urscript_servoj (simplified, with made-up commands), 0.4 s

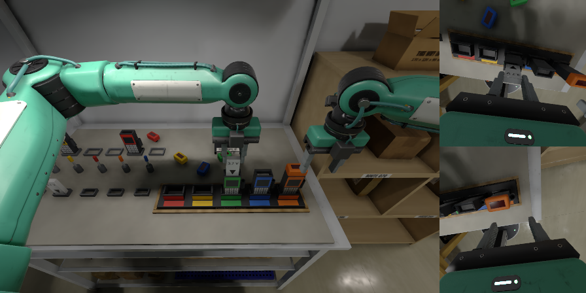R joints 114 54 -101 124 -75 89 -116, 458 -229 218, 0 -1 -100, 8 -100 1, 67. L joints 103 19 -90 107 103 -90 93, 481 -8 214, 0 0 -100, 8 -100 0, 37. Torso joints 613. Base. Camera 139 5 570, 74 5 -68, 7 -100 0
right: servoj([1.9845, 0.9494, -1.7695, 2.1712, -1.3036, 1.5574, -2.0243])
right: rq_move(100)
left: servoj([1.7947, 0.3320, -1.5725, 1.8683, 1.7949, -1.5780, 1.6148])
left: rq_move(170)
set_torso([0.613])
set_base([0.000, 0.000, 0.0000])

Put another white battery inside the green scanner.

right: servoj([1.9830, 0.9499, -1.7708, 2.1728, -1.3060, 1.5556, -2.0235])
left: servoj([1.7384, 0.3316, -1.6323, 1.8915, 1.7204, -1.5158, 1.6285])
left: rq_move(192)
set_torso([0.614])
